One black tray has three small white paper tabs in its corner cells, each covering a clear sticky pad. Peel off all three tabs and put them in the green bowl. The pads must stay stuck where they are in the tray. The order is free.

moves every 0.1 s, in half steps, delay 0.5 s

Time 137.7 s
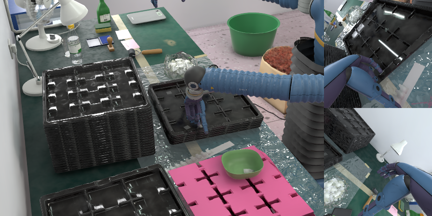C534 R493708770500600500404500471116t515473639i523611642m506611642r489612637e564719871 L517773605509594467524466409061t521528639i523428642m505476601r492479590e633714570

Lt499493502i500502500
Lt497492501i499502500
Lt495490501
Lt495482504i498503500
Lt499471507i499503499
Lt501469506
Lt503472504
Lt503474501i501503499
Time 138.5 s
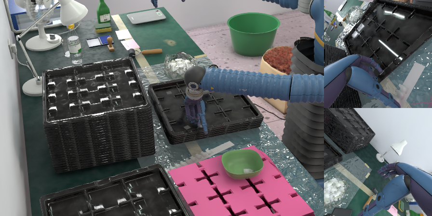C534 R493708770500600500404500471116t515473639i523611642m506611642r489612637e564719871 L517773605509594467524466409055t519522640i523428642m505476601r492479590e633714570

Lt503475499
Lt503478498i502502500
Lt503478496
Lt503480496i501502501
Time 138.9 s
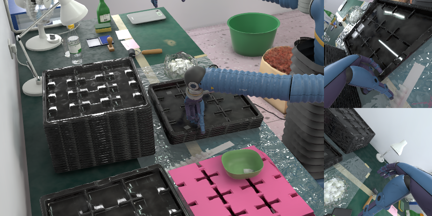C534 R493708770500600500404500471116t515473639i523611642m506611642r489612637e564719871 L517773605509594467523466409024t517491646i522428642m505476601r492479590e633714570

Li499502501
Lt503479493i498502501
Lt502481493i497502500
Lt503479492i496502499
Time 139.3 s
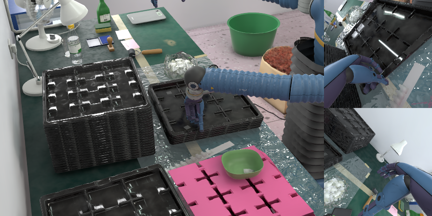C534 R493708770500600500404500471116t515473639i523611642m506611642r489612637e564719871 L517773605509594467524466409000t521461646i524428642m505476601r492479590e633714570

Lt503475488i497506497
Lt504473485i499510497
Lt504474484i502515497
Lt502481488
